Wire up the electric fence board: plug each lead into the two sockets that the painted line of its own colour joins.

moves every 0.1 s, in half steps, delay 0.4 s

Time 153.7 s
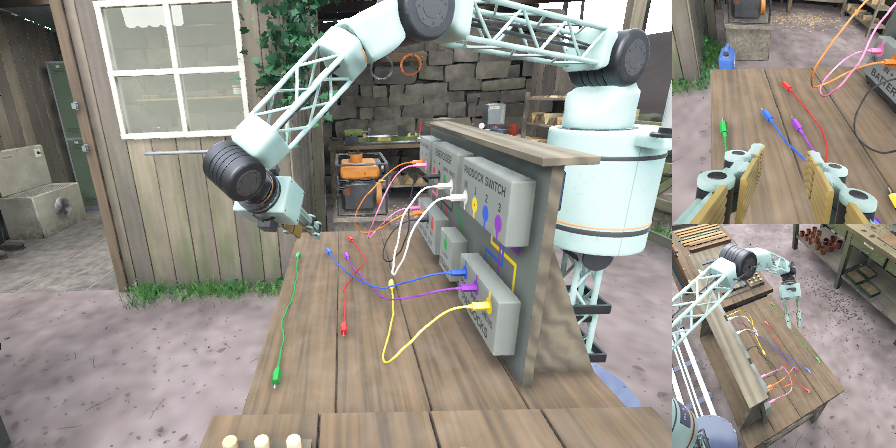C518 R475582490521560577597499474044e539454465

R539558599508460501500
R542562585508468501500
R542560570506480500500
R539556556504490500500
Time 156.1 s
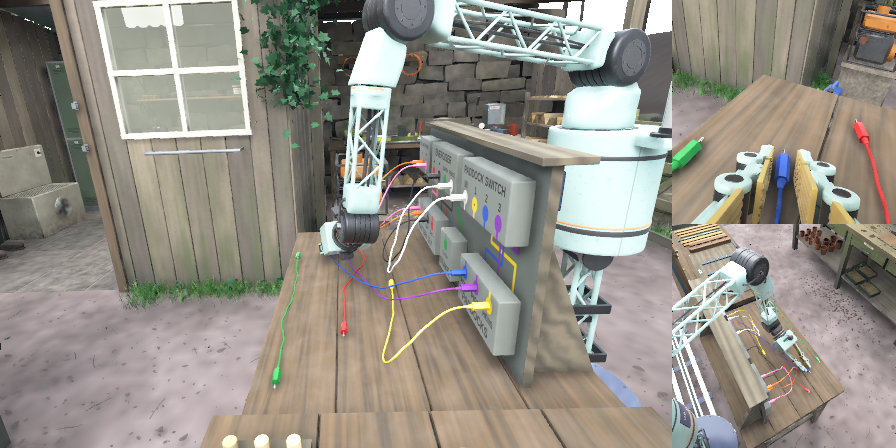C518 R489617541476550583596500528023e532459479

hold
hold
hold
R502476490498500499500
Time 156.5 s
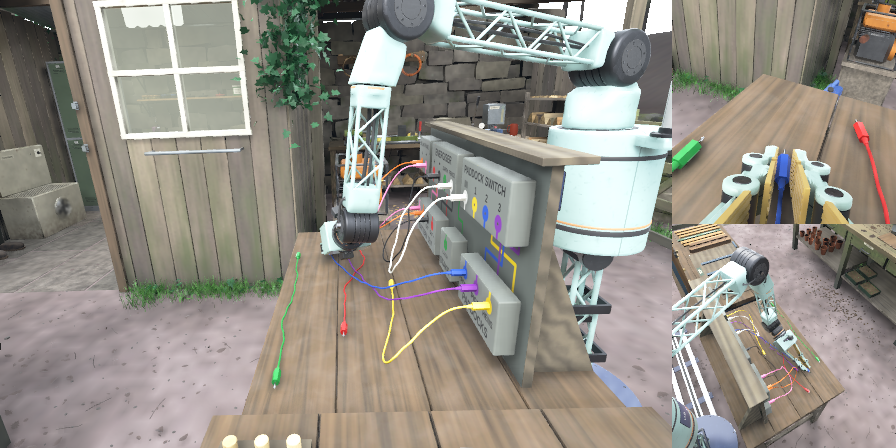C518 R489617541476550583596500528013e532459479

R505448476494500498500
R508424456492506499500
R511416438491516496500
R510414418491528496500
R510412406491538496500
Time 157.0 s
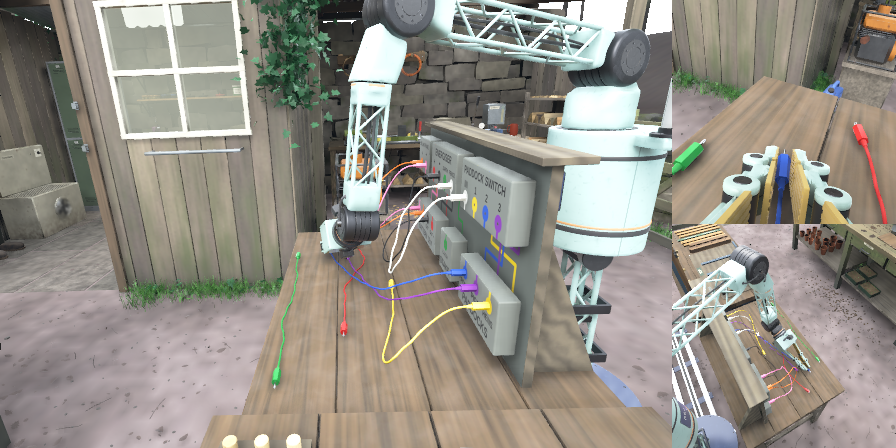C518 R489612539475551582596500529013e534453478

R511418397491544496500
R513426394493548497500
R514428390494552500500
R515432388494556500500
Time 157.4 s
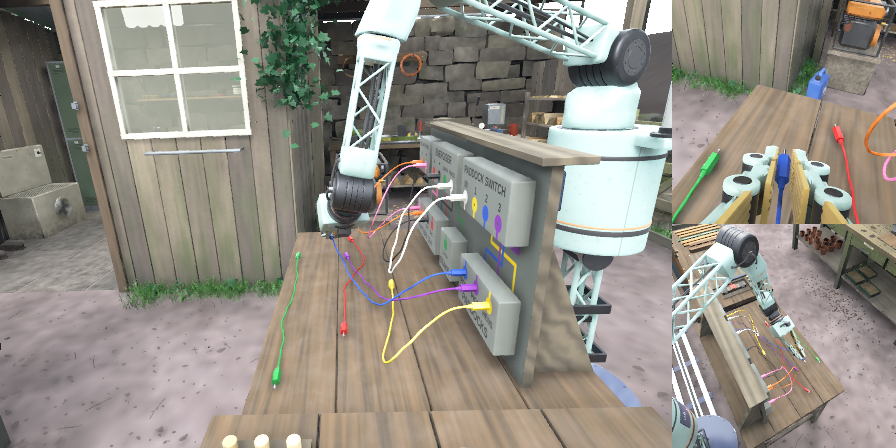C518 R491594523489558581599501513013e541435472

R519438389494558498500
R523442391497558497500
R527446390499558497500
R531448390501560498500
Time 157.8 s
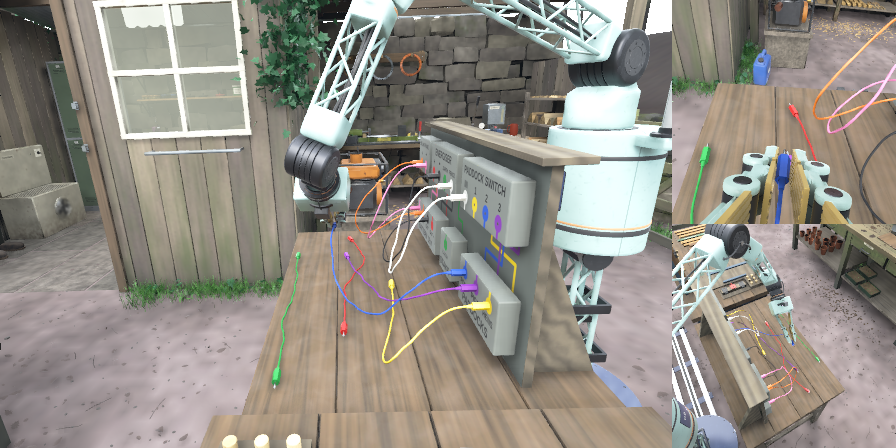C518 R495578500517562576597502477013e545431467

R536452394501560496500
R541458394501560492500
R546462391502560490500
R551464389502560490500
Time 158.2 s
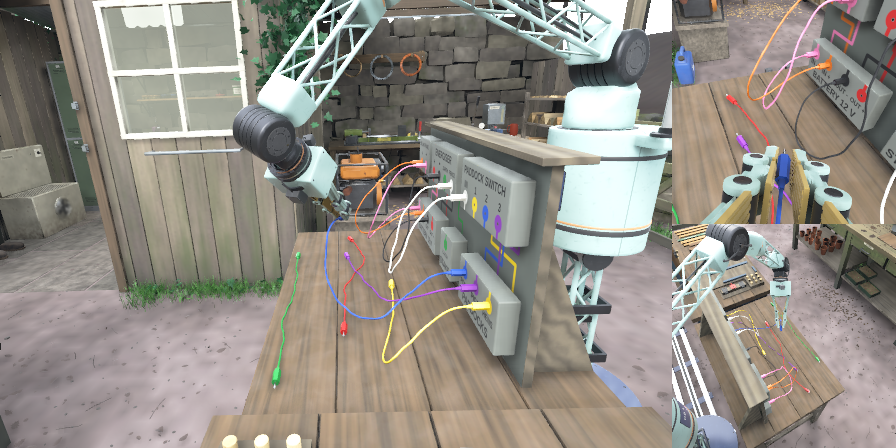C518 R500565477544564563581502441013e544437465

R557466389500560489500
R564470389499558487500
R570474394499554487500
R577478401499550487500
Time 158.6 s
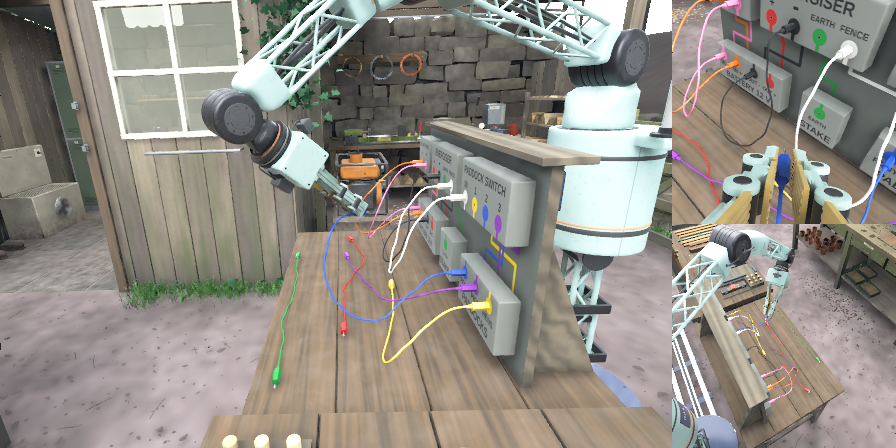C518 R509557455567561542551502414013e542443464

R580480413499544487500
R581484428496536488500
R578488446497524490500
R574492462498514495500
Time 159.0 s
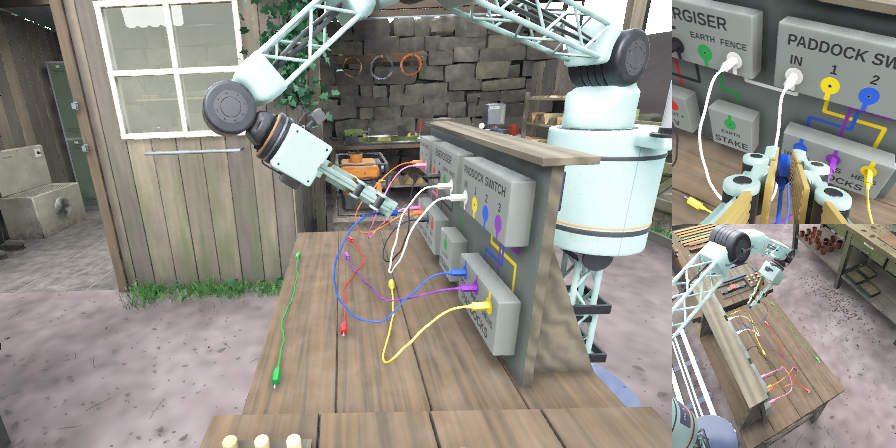C518 R524551433582556516518502402013e544439464

R562498479499508497500
R551500490
R529500496
hold
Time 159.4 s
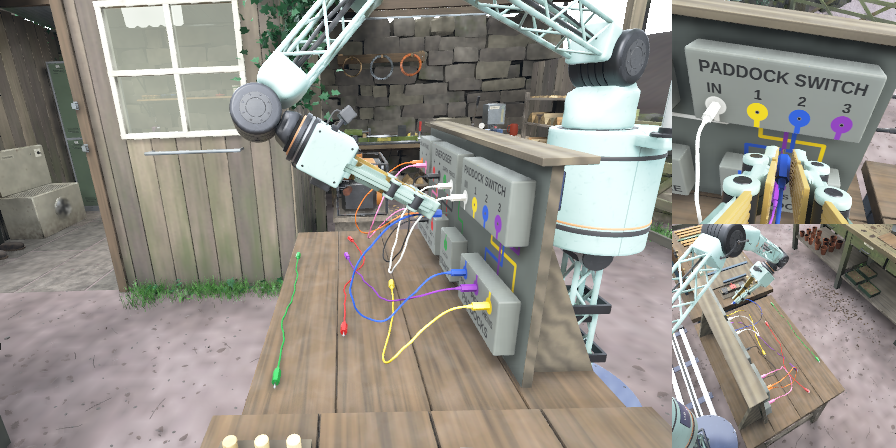C518 R541548421586550501501500400013e548430463

hold
hold
hold
hold
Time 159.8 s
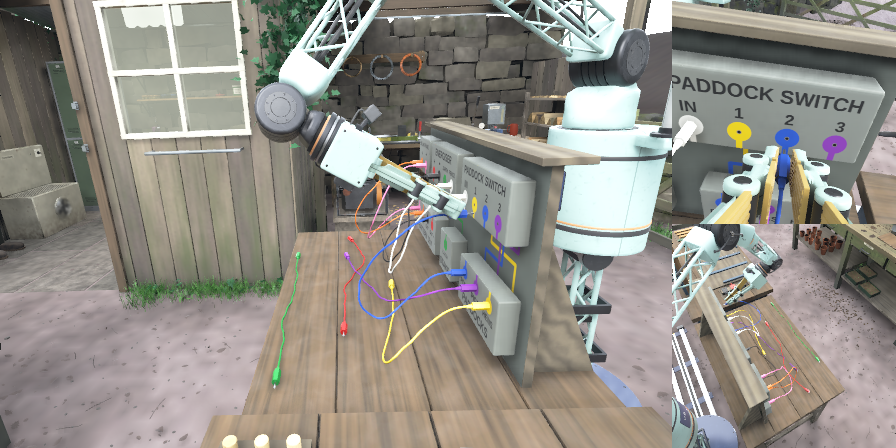C518 R548548420587550499499500400013e550425462

hold
hold
R511500498
R520500497
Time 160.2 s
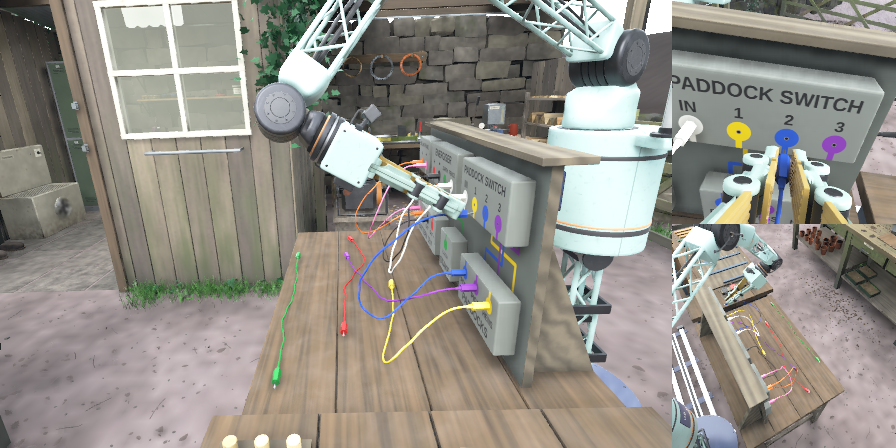C518 R548548420587550499499500400013e550425462

R524500499
R518500498
R515500499
R515500499
R517500500
R522500500
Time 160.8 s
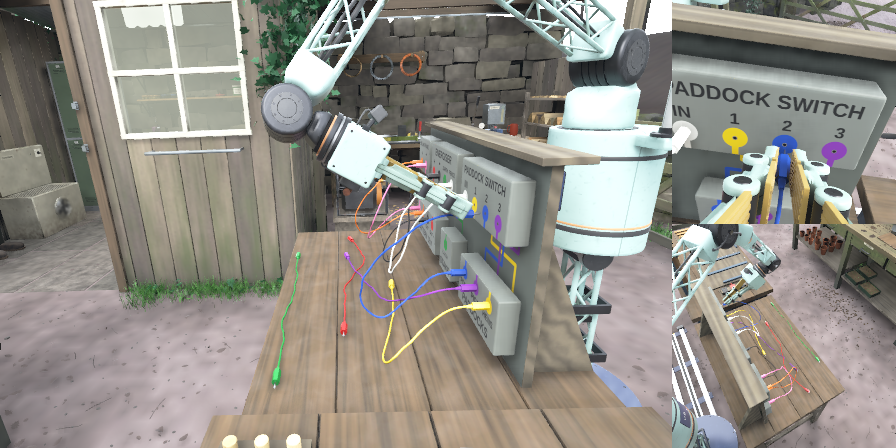C518 R552548419587550499499500400013e552423461

R526500499
R526500499
R524500499
R517500500
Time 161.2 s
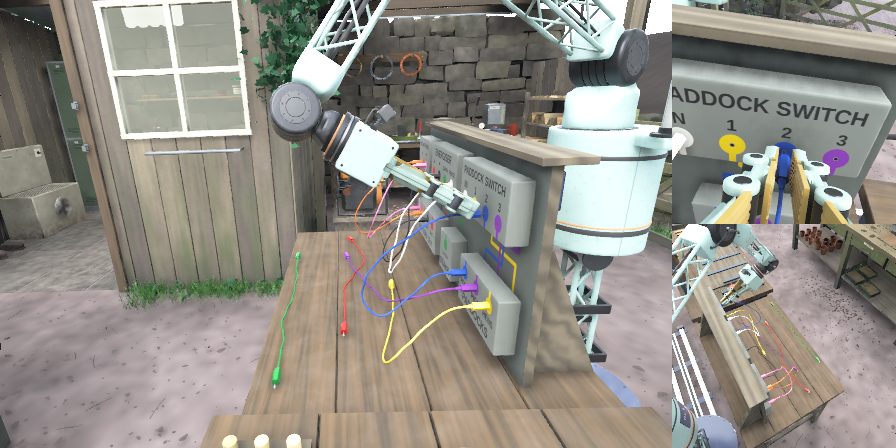C518 R555548419587550499499500400013e553420461

R506500500
R496500499
R496500499
R496500499
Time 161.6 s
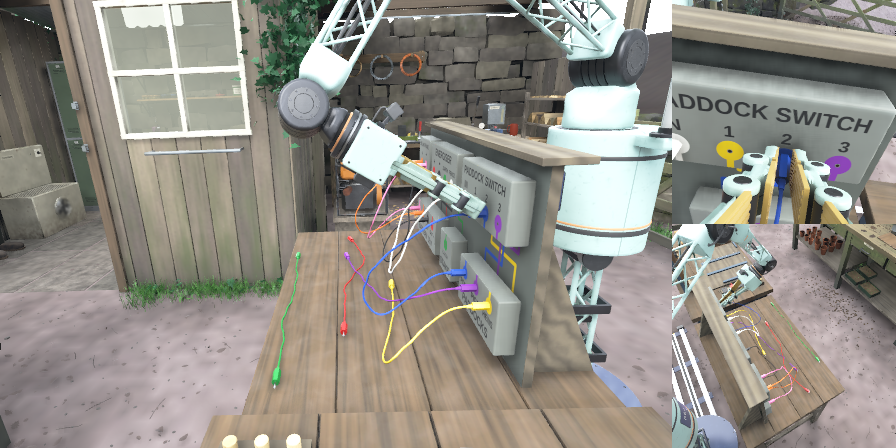C518 R557548420586552499499500400013e554418461

hold
hold
R496500499500500500510
hold
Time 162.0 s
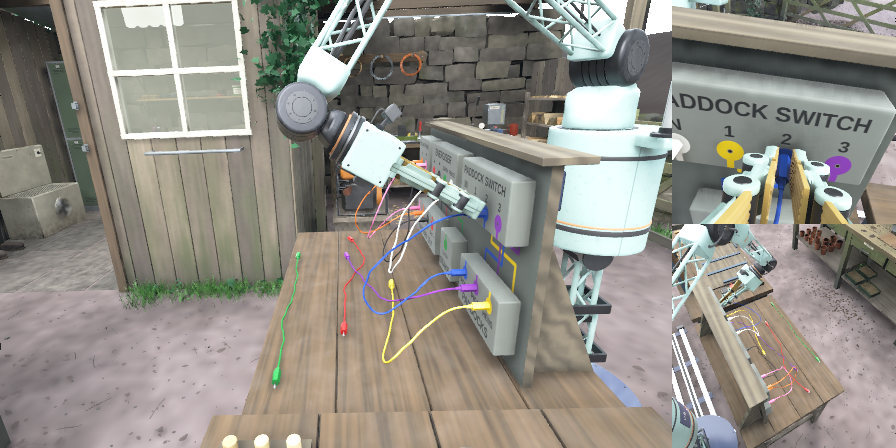C518 R556549419587549500500501400013e553421460

hold
hold
hold
hold
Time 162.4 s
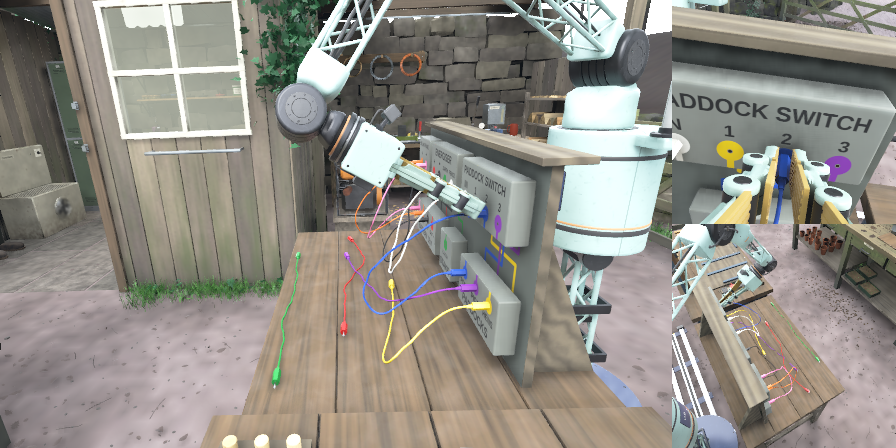C518 R556549419587549500499500400013e553421460

R489492502499500502520
R464478504500500504500
R436464510499498508500
R415458521498492510500
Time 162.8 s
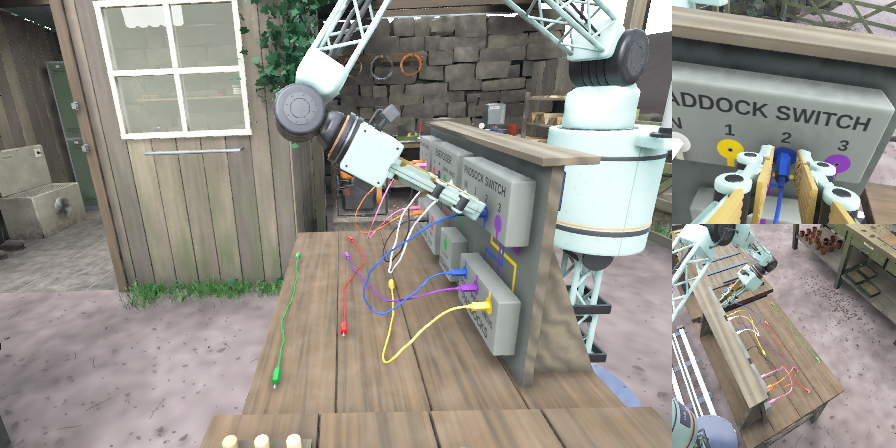C518 R556549419587550499499500400024e553421460

R398460538500482511500
R390470552501472509500
R394488569499462508500
R402506587499456508500
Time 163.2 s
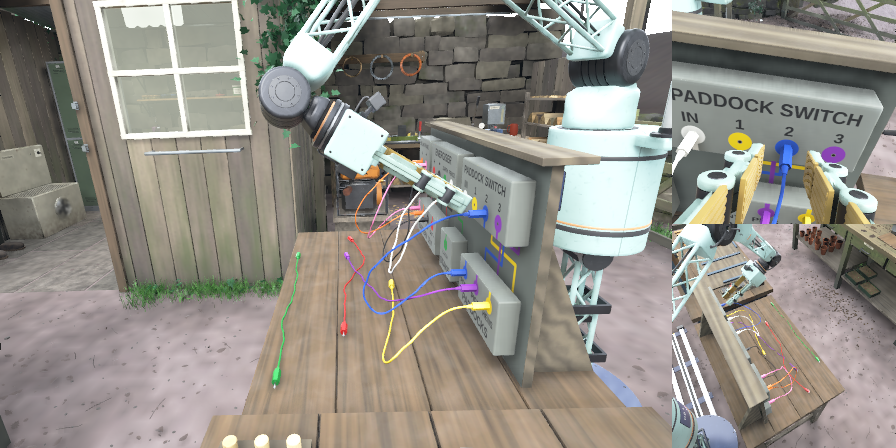C518 R544542422584554501502499400044e552419463

R419522600500452506500
R435538608500446506500
R450550614500442504500
R459556617502440505500
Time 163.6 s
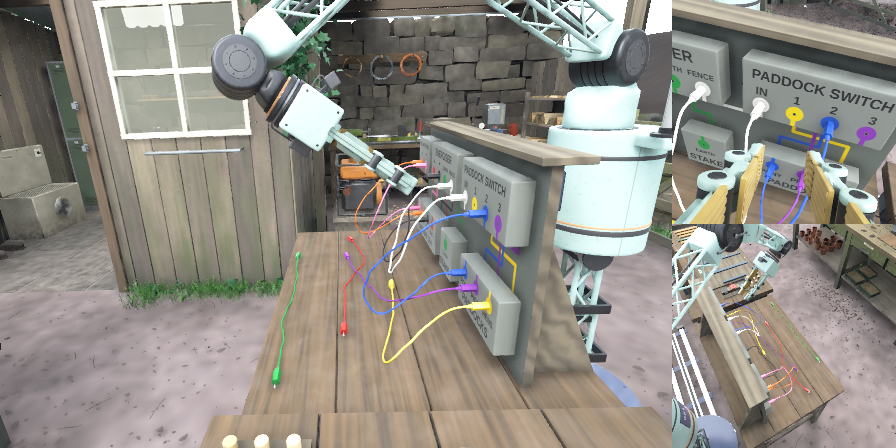C518 R521538435577560519525499403044e547428465

R468564618503438503500
R475566617503436503500
R481568612505436504500
R482570613506436502500
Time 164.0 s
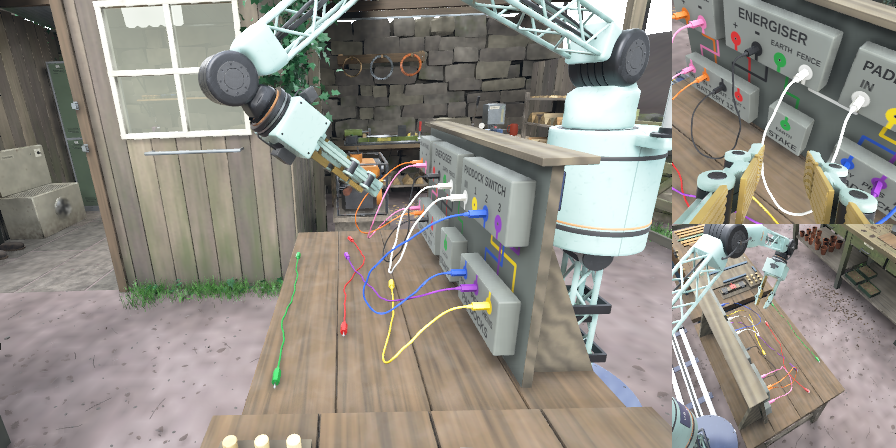C518 R509548459564563544559498419044e545432466

R486574610508438501500
R489580607508440501500
R493586602508444501500
R494592599510448502500
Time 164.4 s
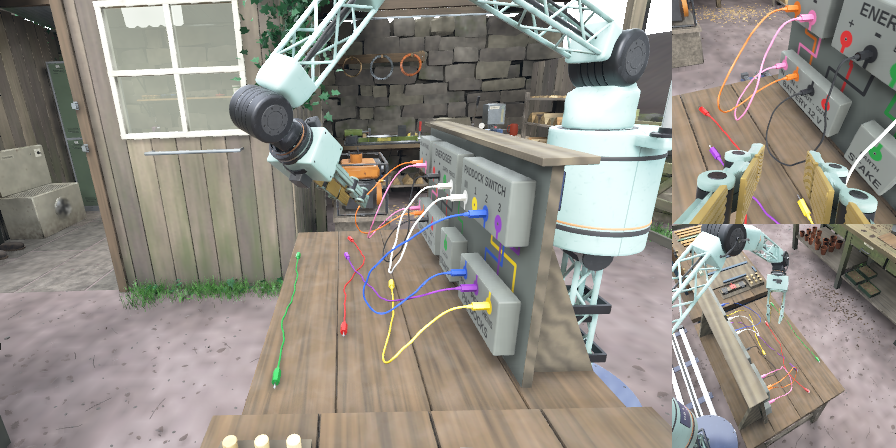C518 R505562483540561568587498450044e547429465

R497596593510454502500
R501596582510462502500
R504590568507472503500
R505584553506480502500
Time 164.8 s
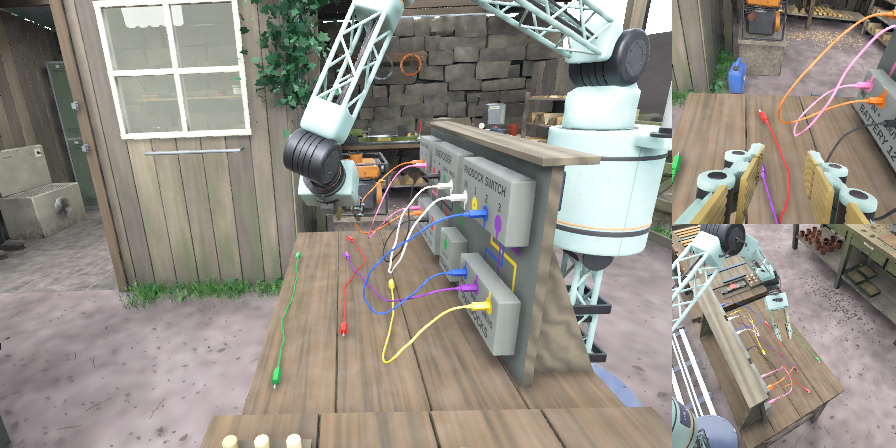C518 R502580506512556582599499486044e546432464

R506570541502488501500
R505558532
R505540521
R503518510
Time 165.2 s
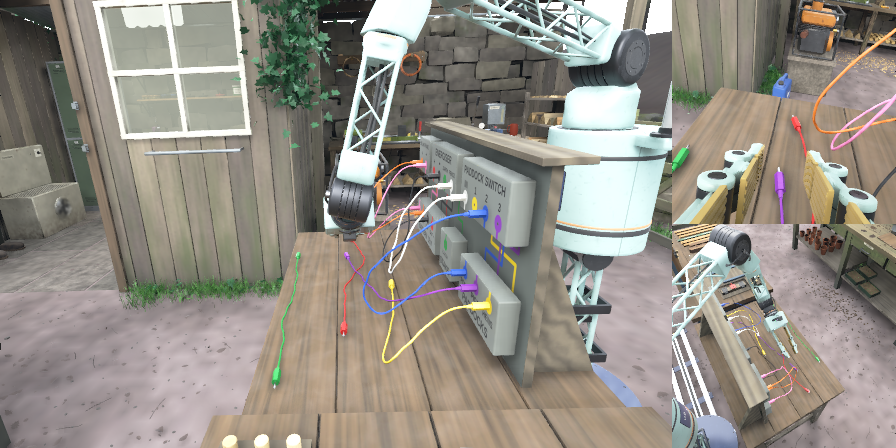C518 R502599521495550586600500506044e541445465

hold
hold
hold
R500516511500500500482
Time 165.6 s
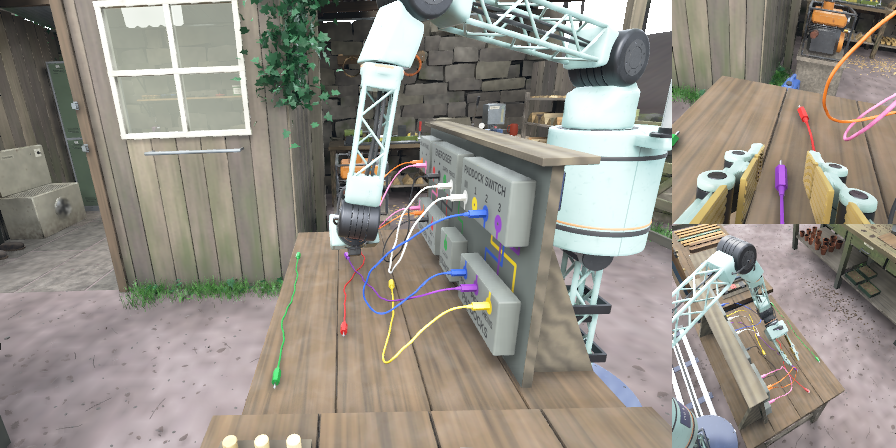C518 R503607525493550587600500508044e539452466

R500532522
R499538525
R500532517
R500528511
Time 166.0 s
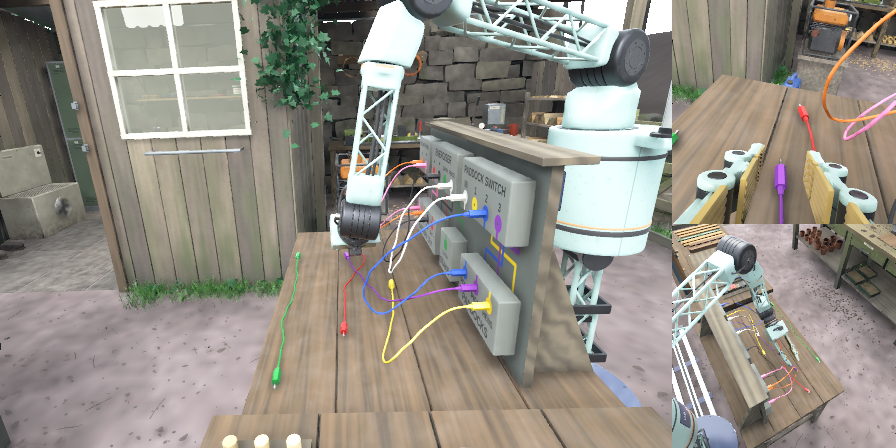C518 R503608526493550586600500508044e539452467

R500522506
R499512504
hold
hold
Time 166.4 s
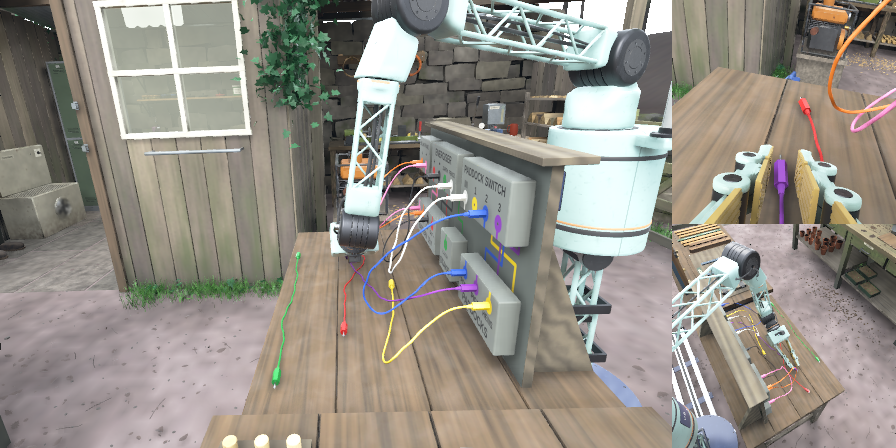C518 R503615530493550587600500508026e536459469

R500500500500500500475
hold
hold
hold
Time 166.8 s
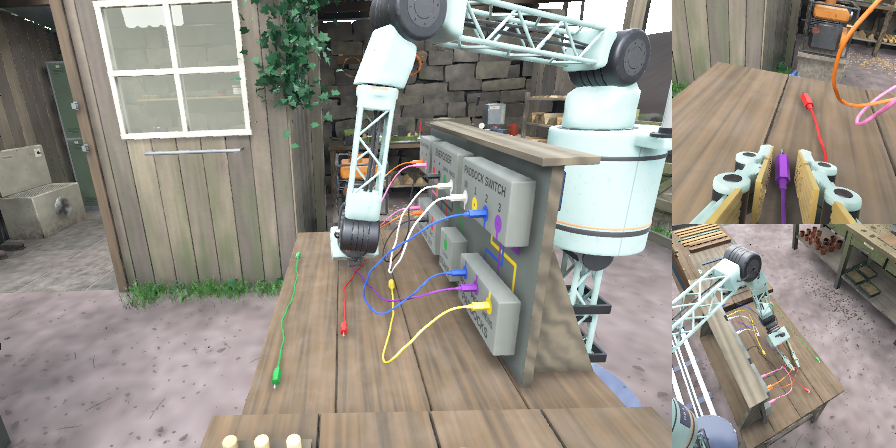C518 R503617531493550586600500508026e536460470

hold
hold
R498474489489500500500
R494448472481500499500
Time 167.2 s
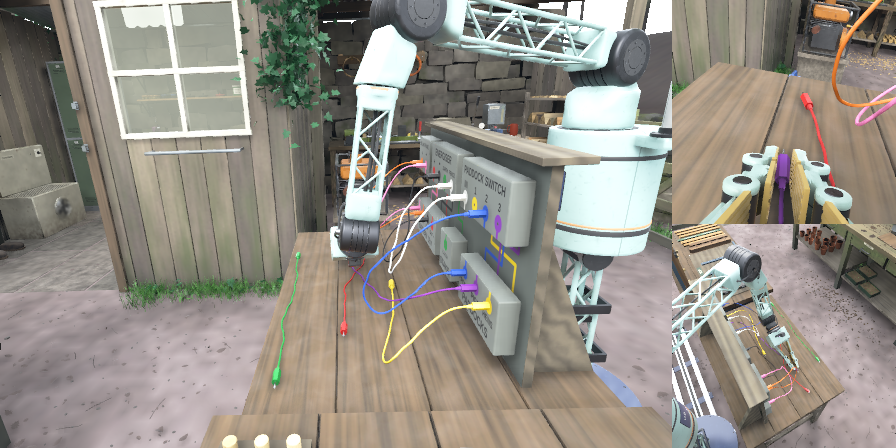C518 R503617531493550586600500508013e536461470

R487430444469506497500
R476434418463514496500
R467446397460522498500
R461458384458526499500
R457472378460530499500
